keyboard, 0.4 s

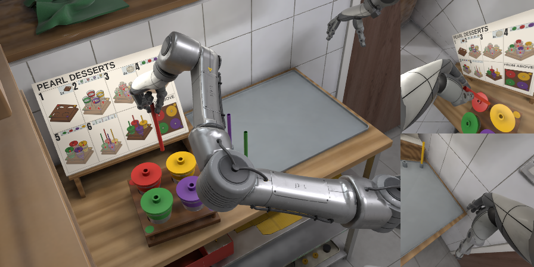R 455 865 1378, 0 100 0, -80 0 60, 104, tips 9 -10 133, 25 112 135, 6 113 135, -11 113 131. L -193 765 935, 1 100 0, 98 -1 -22, 0, tips 17 -39 134, 17 -62 135, 7 -49 68, -11 -46 60. Base. Camera 1112, -5 68 73, 100 8 0

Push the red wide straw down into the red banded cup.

L> a41 r4 s31 q1 x1
